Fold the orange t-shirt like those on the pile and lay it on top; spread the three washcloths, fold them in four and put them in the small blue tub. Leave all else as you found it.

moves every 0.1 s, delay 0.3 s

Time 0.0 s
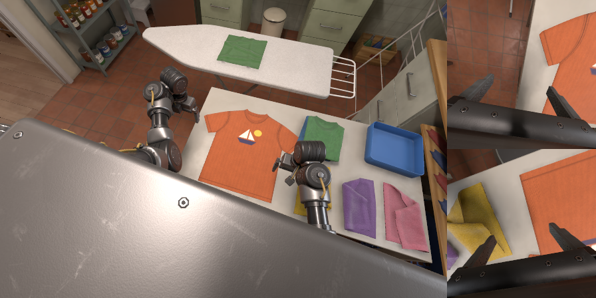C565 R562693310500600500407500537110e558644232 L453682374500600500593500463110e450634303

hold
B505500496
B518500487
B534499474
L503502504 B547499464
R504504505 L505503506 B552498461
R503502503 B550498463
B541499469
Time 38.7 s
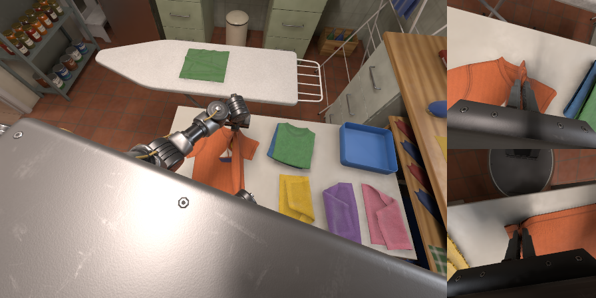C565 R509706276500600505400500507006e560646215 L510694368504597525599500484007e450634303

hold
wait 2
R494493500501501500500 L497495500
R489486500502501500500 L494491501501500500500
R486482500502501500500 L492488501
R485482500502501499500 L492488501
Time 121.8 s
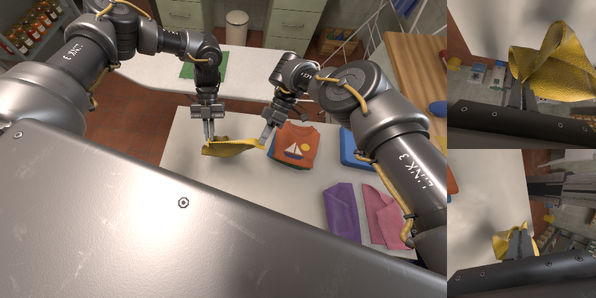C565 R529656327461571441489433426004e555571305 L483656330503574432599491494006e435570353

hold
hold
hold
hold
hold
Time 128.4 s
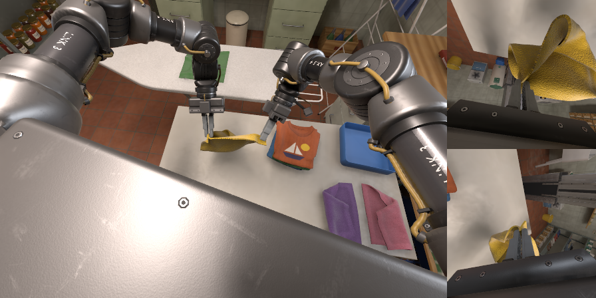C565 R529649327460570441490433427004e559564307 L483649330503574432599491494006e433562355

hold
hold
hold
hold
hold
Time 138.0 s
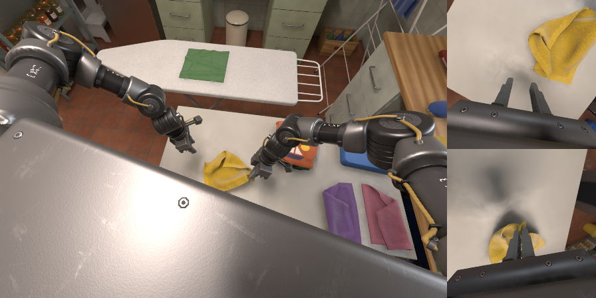C565 R525695310469593481484475404004e585591294 L464686339525597505522499403036e399578343

L515509480498483504500
L513510482498484504503
L511510484497484504500
L511510485497483504500
L510510488497483504500
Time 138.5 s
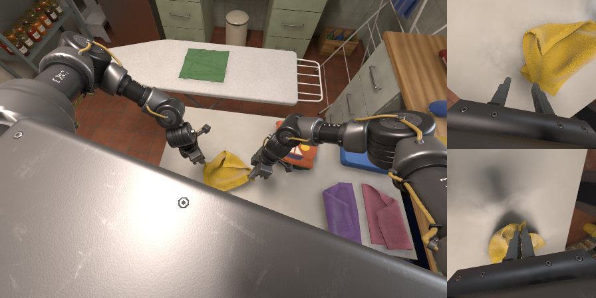C565 R525695310469593481484475404004e585591294 L472690328517598508549498413047e411585346

L508511489498484504505
L505511493498484504500e520511497
L503512494498484503500e517509497
L502512498498490502500e510508497
L501513498499496501500
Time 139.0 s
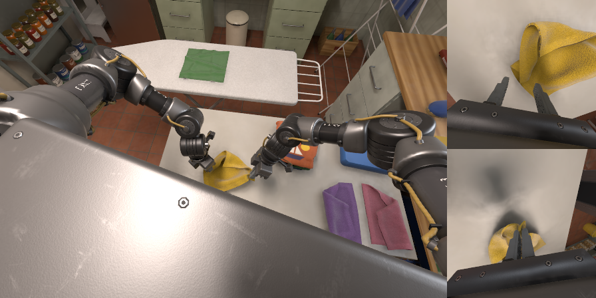C565 R525695310469593481484475404004e585591294 L477696321508599507572499431052e424593345

L500513499
L500513500
L500514500
L500515499
L501515500
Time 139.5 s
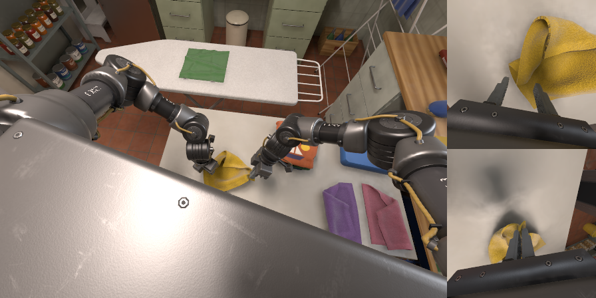C565 R525695310469593481484475404004e585591294 L478702320504600505580500441052e429597343

L500514499
L500509500
hold
hold
hold
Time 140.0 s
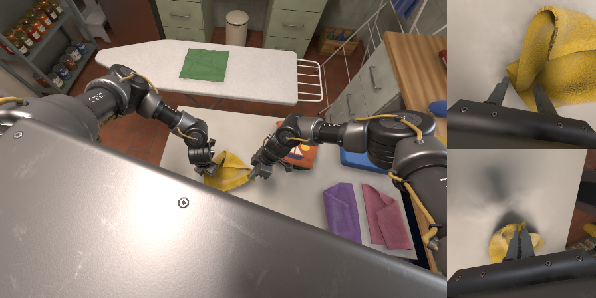C565 R525695310469593481484475404004e585591294 L478710320504600505580500440052e429602340

L500499499500500500494
L500498500500500500488
L500498500
L500498500
hold
hold
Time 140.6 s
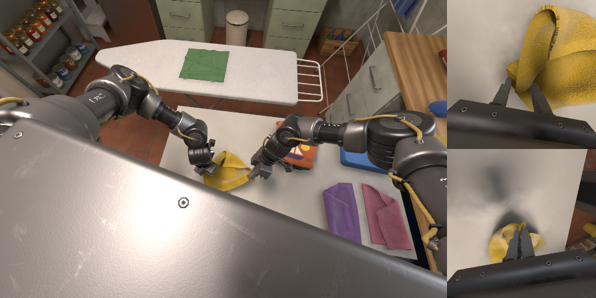C565 R525695310469593481484475404004e585591294 L478710320504600506580500440040e429602340

L500500500500500500492
hold
L500500500500500500490
L501500500
L501500500500500500492
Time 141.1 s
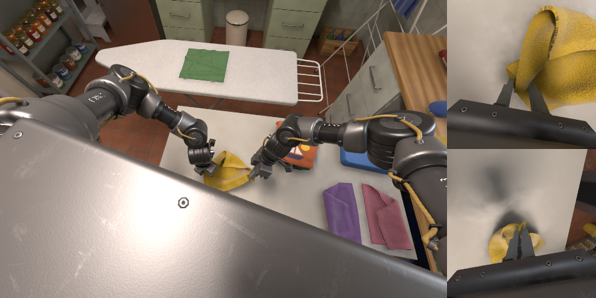C565 R525695310469593481484475404004e585591294 L478710320505600505580500440032e429602340

L501500500
L501500500500500500493
L501500500500500500493
L500499500500500500494
L500499500500500500494
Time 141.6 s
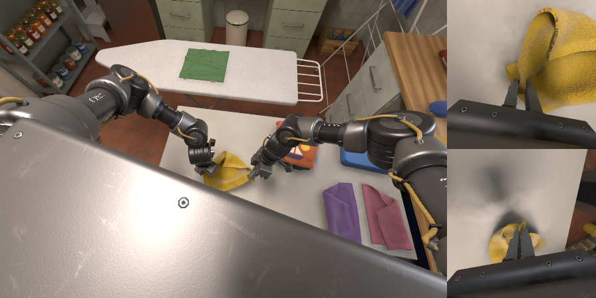C565 R525695310469593481484475404004e585591294 L478710320504600505580500440012e429602340

L500500500500500500494
L500500500500500500494
L500500499500500500495
hold
hold
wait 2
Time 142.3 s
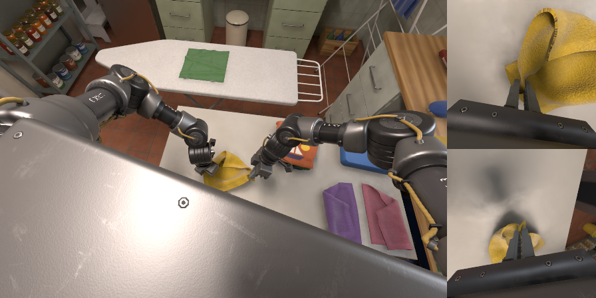C565 R525695310469593481484475404004e585591294 L478710320505600505580500441011e430602340

hold
R500501499502500500500 L499493504500503500500e501492505
R500503499503500499500 L499486508500506500500e499486508
R500504498504500499500 L499483510501507500500e497484509
R499504498504500499500 L499485509501507500500e496486508
R499503498504500499500 L499486511501506500500
R499503499504500499500 L500488512500507500500
R499504498504500499500 L501491512500507500500
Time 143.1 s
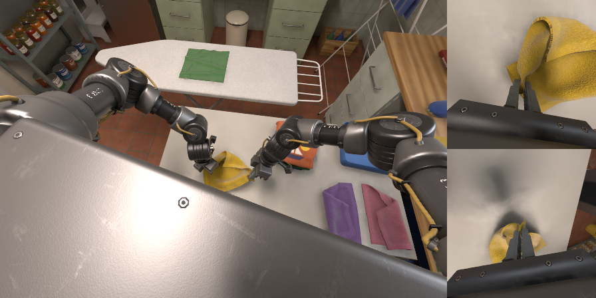C565 R525696309470594484484479404004e585591294 L478705322505600505576500435011e429598342

R499504498504500499500 L502494512500507499500
R500504498503501500500 L502497513501509499500
R499504499503501500500 L502499513501511499500
R499504498503502499500 L503500514501512499500
R499504498503502499500 L504500515500513499500
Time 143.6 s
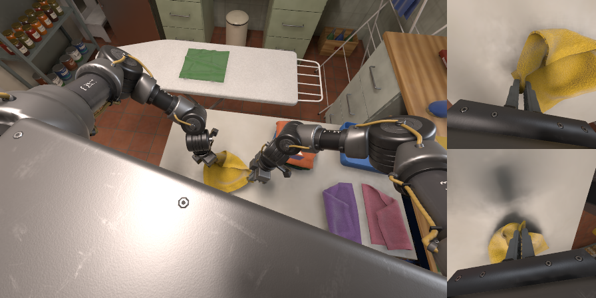C565 R524698308471595491484486402004e587593292 L478700328506600505568500427011e428592345

R499504498503502499500 L504500515500513499500e504492504
R499505498503501499500 L504500515501513499500e505492504
R499505498503501499500 L505500516501513499500
R498504498503502500500 L505501517501512499500
R498504498503502500500 L505501518500512499500
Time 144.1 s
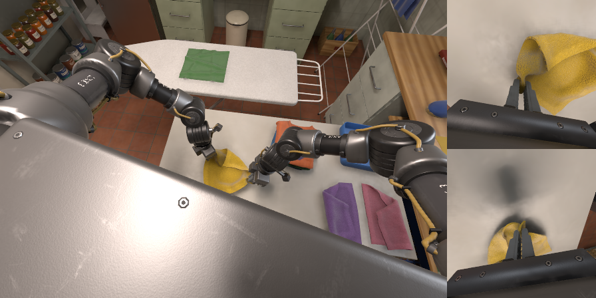C565 R524700308472596496481490402004e588595291 L480700336509599504551499414011e428589347

R499505499503502499500 L505501519500513499500
R499505498503502499500 L506500520501513499500
R498505498503502499500 L506501520501512499500
R499505498503502499500 L507502520501513499500
R499505498503502499500 L507502519501512499500e505503499
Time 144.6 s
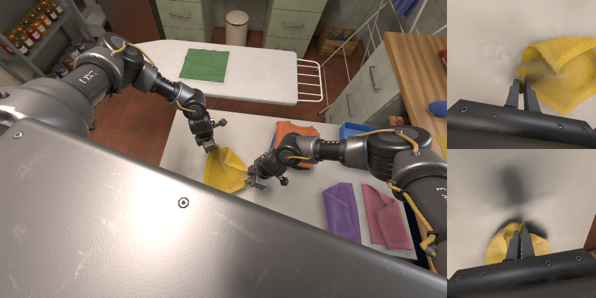C565 R523703307473596501478495403004e588597290 L482700345512599503529499404011e430587348

L505501513501508499500
R499501499
L500500500500500500500
hold
hold
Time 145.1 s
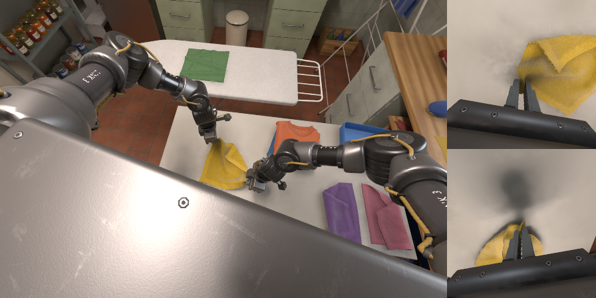C565 R522705306475597506475500403004e587600288 L485701354514599501510500400011e433587348

hold
hold
R500500499
hold
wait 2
R501504498 L499502502500500497500
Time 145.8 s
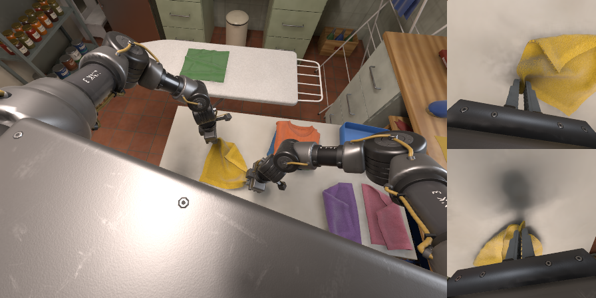C565 R522705306475597506475500403004e588600288 L486701354514599501509500400011e433587348

R502508496 L497505503500500495500
R502509494 L496506503501500494500
R502507495 L497505503501500493500
R502506495 L498504503501500493500
R502504496500500500510 L497503503501500494500
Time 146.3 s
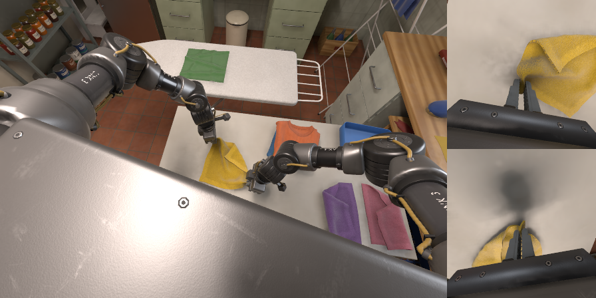C565 R522707305475597506475500403004e587601287 L485702355517598501509499400011e431587348

R502502496500500500507 L499502502501500494500
R502500497500500500512 L499501501501499495500
R502500497 L499501500501499495500
R502499498500500501517e503497501 L499501500501499496500
R502494498500499501500 L499501501500500496500
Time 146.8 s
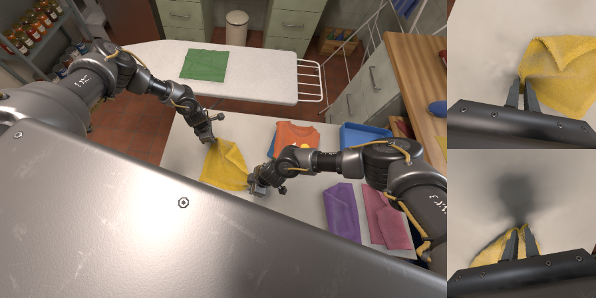C565 R524710302475597506475500403012e588603286 L484704356528596502509500400011e424590346

R502488499501497501506 L499501501500500496500
R503482500501496501500 L499501501501499496500
R503478502500497502506 L499501500501499495500
R502479502500497502500 L499501500501499495500
R501483502500496502504 L499501500500499496500
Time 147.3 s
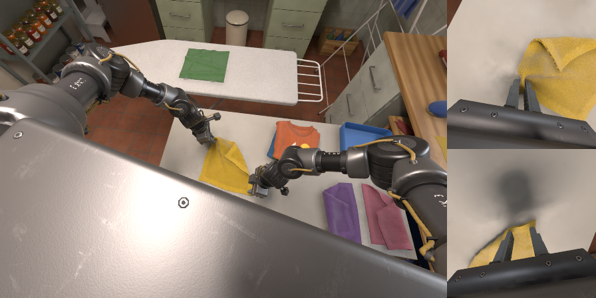C565 R525706301474596506477500403034e592600286 L483705357536593504510500401011e419592344

R499489504500495502500 L499501500500499496500
R497494508500493503504 L499501500501500496500
R494497512500492503500 L500500500501500495500
R491498516500491503504 L500500500501499495500
R488498521500491503500e482493512 L500500500500499496500
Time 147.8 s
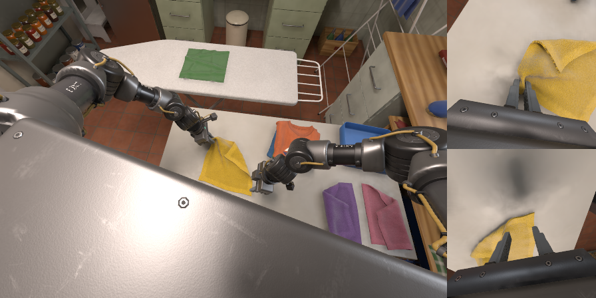C565 R525698303470595505483500401044e595595288 L483705357542590505512500401011e415593343

R485498525500491503504 L499500500500499496500
R482498530500492502500
R479498533500492502504
R477498535500492503500 L501500500
R476499538501492503504
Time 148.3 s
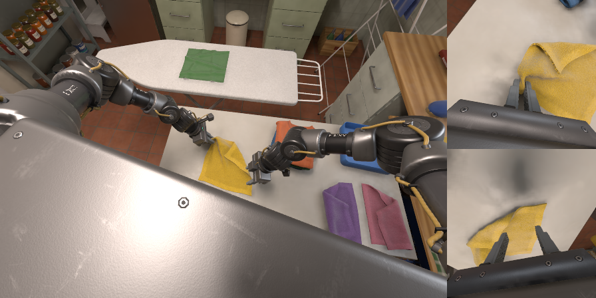C565 R520697313464593499501499400056e585591294 L483705357549587506513499401011e411595341

R475500540501492503500
R474500540500492502500
R482499528500495502500
R492498512
R501500502
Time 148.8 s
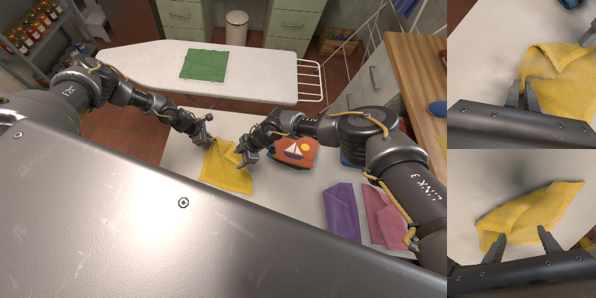C565 R509696330461592494514500401064e568592298 L483705357550587506513499401011e411595341

hold
hold
hold
hold
R498500500
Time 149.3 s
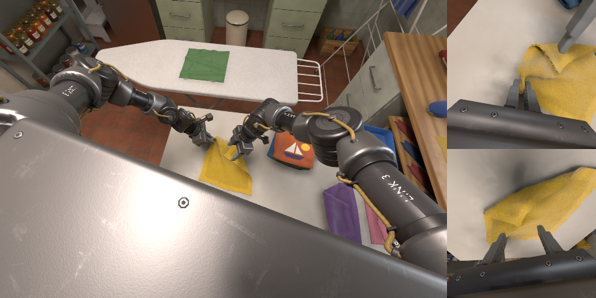C565 R504696337459591492518500402064e555593298 L483705357550587506513499401011e411595341

R499500500
hold
hold
hold
hold
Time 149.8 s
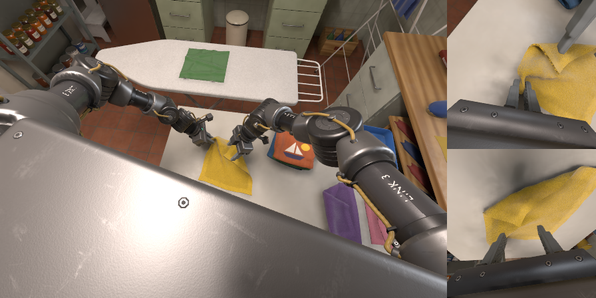C565 R504696338459591492518500402064e555593298 L483705357550587506513499401011e412595341

R500499500 L500499500
Re503502501 Le499499502
Re507503503 Le497501503
Re510504505 Le495503504
Re512504506 Le493504504
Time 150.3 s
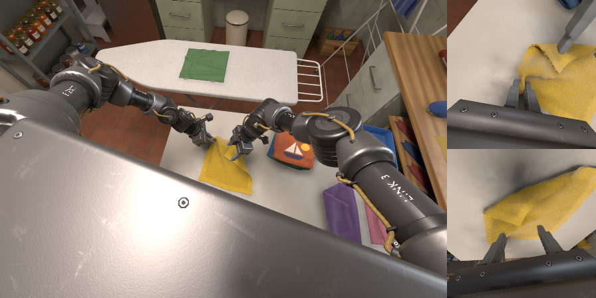C565 R504696337459591492518500402064e555593298 L483705357550587506513499401011e412595341

Re513505506 Le492505504
R500499500e513506506 Le491506504
Re513506506 Le491506504
Re512506505 Le491506504
Re511506505 Le492507503
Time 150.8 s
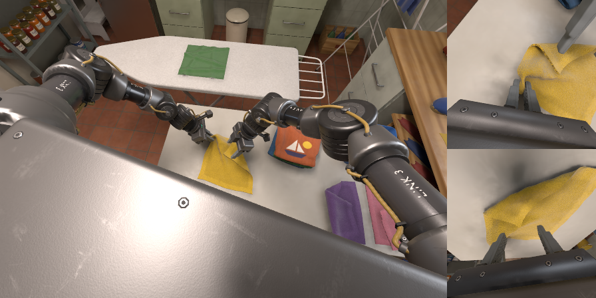C565 R504690338459591493518500402064e560589300 L483699357550587506513500401011e409590342

Re509506504 Le493506502
Re507506503 Le494506502
R500500500e506506503 Le495505502
Re505504502
L500501500
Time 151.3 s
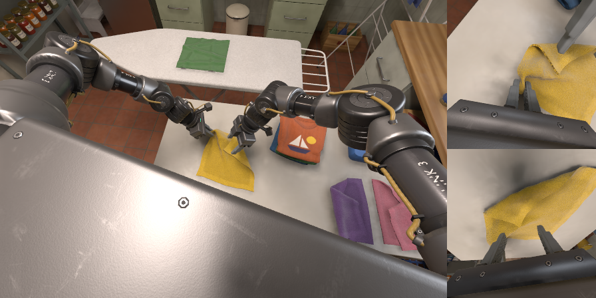C565 R504679338459591493518500402064e566581302 L483688357550587506513500401011e405583344

R500500500 L500501500
hold
hold
hold
R508499501500500500497 L502494499500499502500
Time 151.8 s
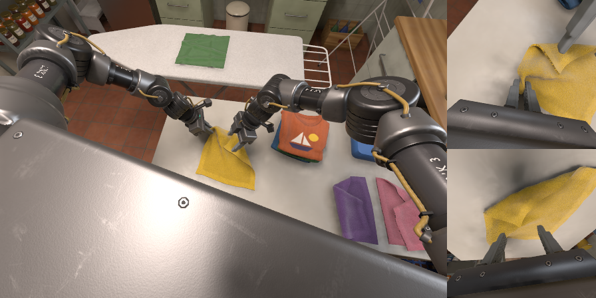C565 R504674338459591492518500402064e568578303 L483683357550587506513499401011e403580345

R516497501500500500496 L503488498500498503500
R520495502 L505484498500498504500
R520495501 L505484498499497504500
R520495502 L505484498499497504500
R519495502500500500496 L504485498499497504500
R519495502 L504485498499497504500
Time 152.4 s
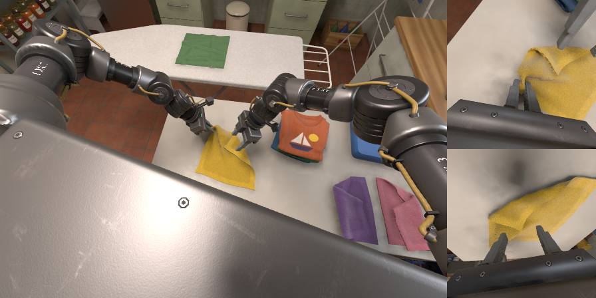C565 R509673338459591493518500402060e573577303 L484680356547588507515500401011e404577346

R520496502 L504485498499497505500
R520496502 L505485498499498505500
R520496501500500500496 L505485498499498504500
R519495501 L504485498499497504500
R519495502 L504485498499497504500
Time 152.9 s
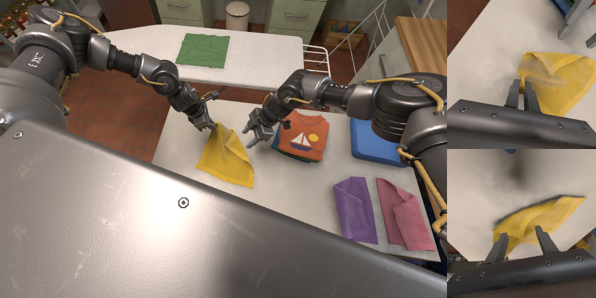C565 R520670339459591493518500402056e582574301 L486671355539592508521500402011e409570349

R519495502 L504485498499497504500e514484507
R519496502 L504486498499498504500e513486506
R512497501 L503491499e509490504
R505499500500500500497 L501496499e504496501
Le501499500
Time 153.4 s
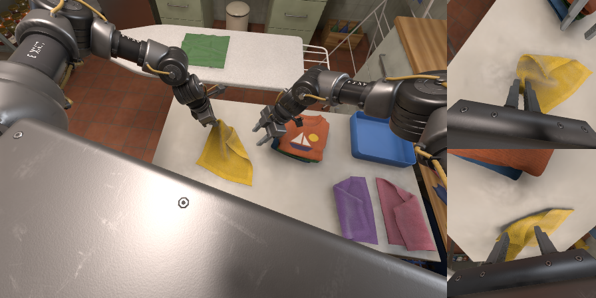C565 R529668340459591493518500402052e588571300 L488664354533594508525500403011e413565351

L499500500500499500500
R499500500
hold
hold
hold
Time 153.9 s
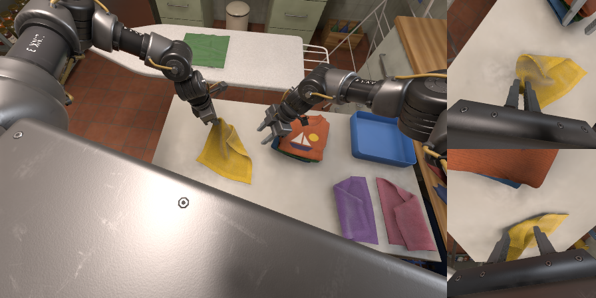C565 R532667340459591493518500402049e590571300 L489661354530595508527500404011e415562352

hold
R501499500 L503496502
R503497500 L507492503500499500500
R505497501500500501500 L510490504500498500500
R506497501 L510490504500498500500
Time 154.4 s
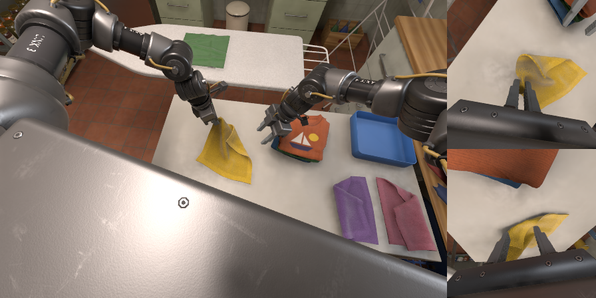C565 R532667340459591493518500402049e589571300 L489661354530595508527500404011e415562352

R505497501500500501500 L509490504500498500500
R504496501500499501500 L509490505500498500500
R504496500 L509490505500498500500
R505497500499500501500 L509490504500498500500
R505497500 L509490504500498500500
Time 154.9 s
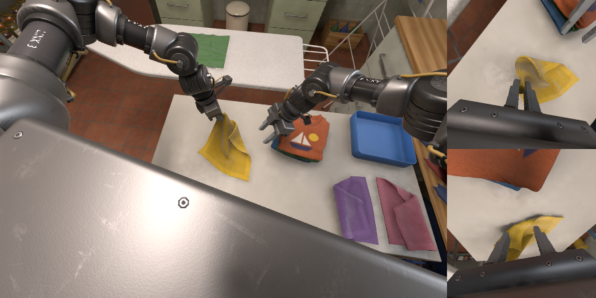C565 R534666341458591493518500402049e591570299 L493656356530595509530499404011e418559353

R505497501500500501500 L508491504501498500500
L505494503
hold
hold
hold
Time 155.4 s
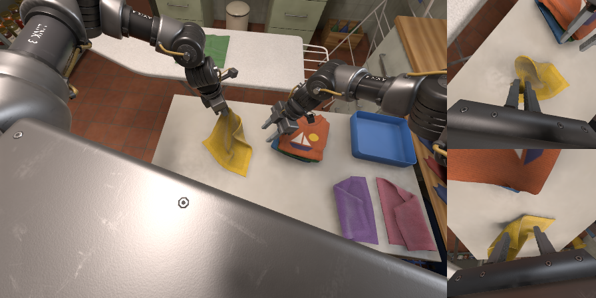C565 R537664341457590492518500402049e593569299 L497652358529595510533500406011e422556354

hold
hold
hold
R501500499
hold
hold
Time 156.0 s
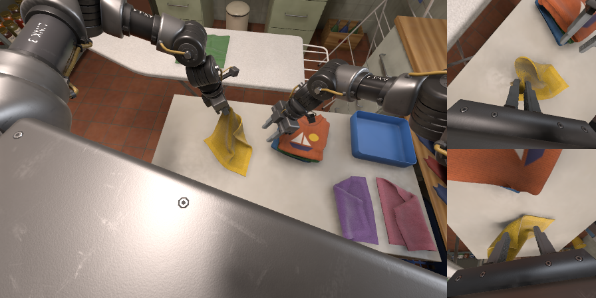C565 R537664341457590492519500402049e593569299 L498651359530595510533500406011e423556354

hold
R491500500504501503500
R482500501508501505503
R479501501510501506500
R479500502511501506500
R480501501511501506500e509509494
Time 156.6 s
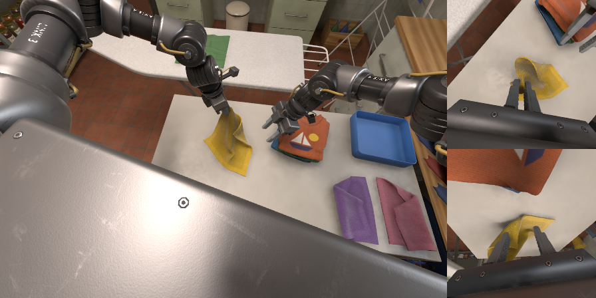C565 R536664341456589494518502402049e594569298 L498651359530595510533500406011e423556354

R481501502511501506500e508511493
R482502502510501506500e507513492
R483502502510501506500
R484502502510501506500
R485503502511501506500
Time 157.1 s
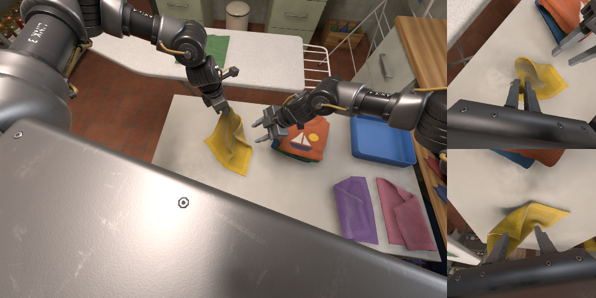C565 R525664342447584511516522404052e599574295 L498651359530595510533500406011e423556354

R486503502511502506500
R487503502511501506500
R488503502510501506500
R489503502510501506500
R490503502
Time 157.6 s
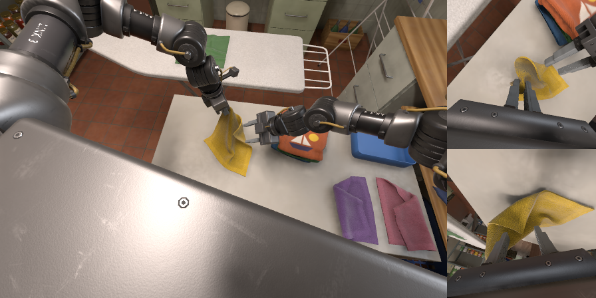C565 R517666343439575527510541409052e602583290 L498651359530595510533500406011e423556354

R491504502
R491505504
R492508504
R494508504
R496507503
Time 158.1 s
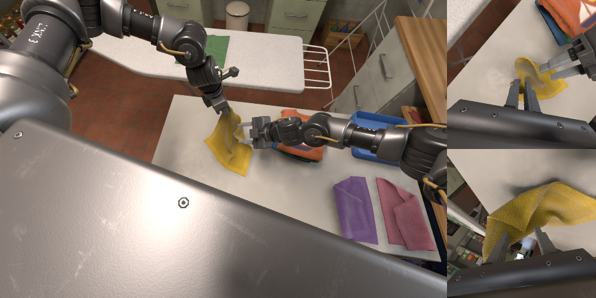C565 R511668345434566536506553415052e601591287 L498651359530595511533500406011e423556354

R497504502
hold
hold
hold
R497504502
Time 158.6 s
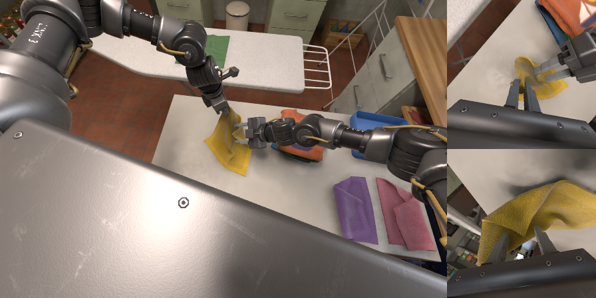C565 R508671346434566536506553415052e597593288 L498651359530595510533500406011e423556354

R493508504
R492508504
R494505503
hold
R499501500
hold
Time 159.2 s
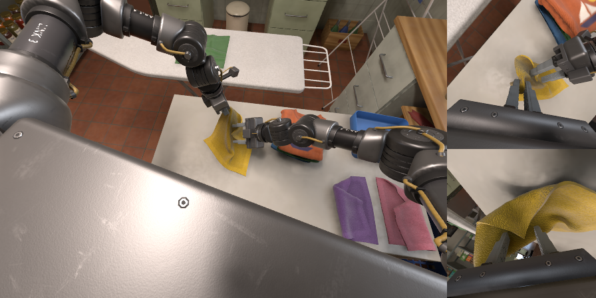C565 R506674348434566536506553415052e594595288 L498651359530595510533500406011e423556354

R500500500500500500490
R500500500
hold
hold
R501500500500500500490
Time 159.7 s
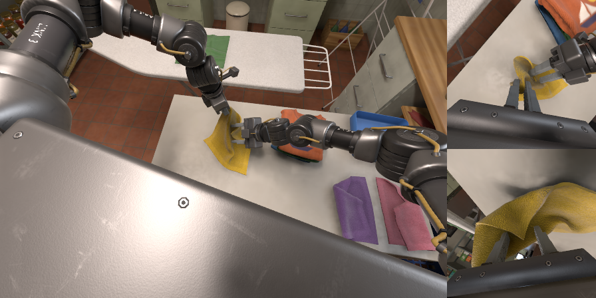C565 R505674348434566536506553415052e593596289 L498651359530595510533500406011e423556354

R501501500
hold
hold
R500500500501500500491
hold
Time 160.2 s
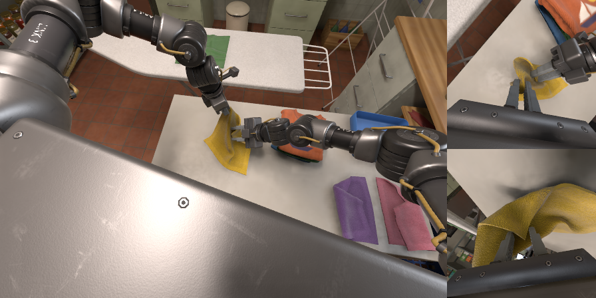C565 R506675348434566536506553415032e593596288 L498651359530595510533500406011e423556354

hold
hold
R500499500500500500490
hold
hold
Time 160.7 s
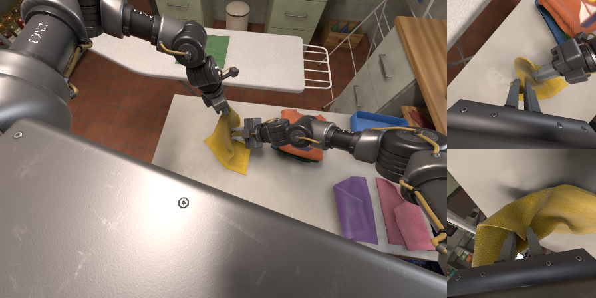C565 R506675348434566537506553416023e593596288 L498651359530595510533500406011e423556354

hold
R501500500500500500493
R501500500500500500493
R500500500
hold
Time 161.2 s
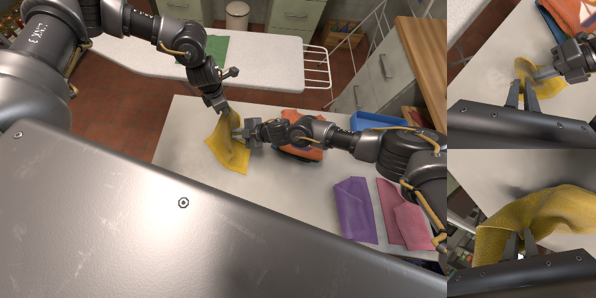C565 R506675348434566537506553416013e593596288 L498651359530595510533500406011e423556354

hold
hold
hold
hold
hold
